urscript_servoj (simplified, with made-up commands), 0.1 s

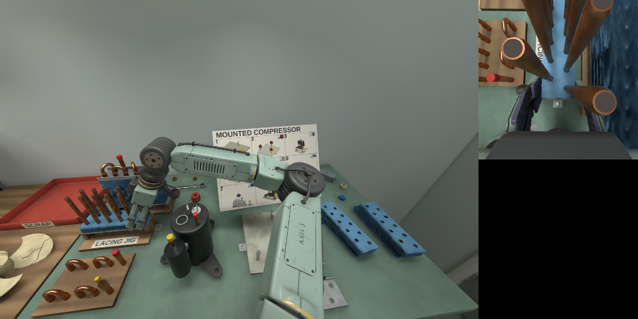R joints 11 97 -75 115 107 -73 -7, 468 422 73, -19 43 -88, 92 40 0, 55. Torso joints 591. Base. Head 17 33. Camera 241 26 492, 81 24 -54, 29 -96 0
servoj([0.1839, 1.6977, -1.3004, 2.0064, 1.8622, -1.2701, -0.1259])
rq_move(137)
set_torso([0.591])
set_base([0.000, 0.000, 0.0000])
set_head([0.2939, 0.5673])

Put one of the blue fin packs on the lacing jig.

servoj([0.1852, 1.7004, -1.3002, 2.0119, 1.8553, -1.2676, -0.1230])
rq_move(116)
set_base([0.000, 0.000, 0.0001])
set_head([0.2913, 0.5683])
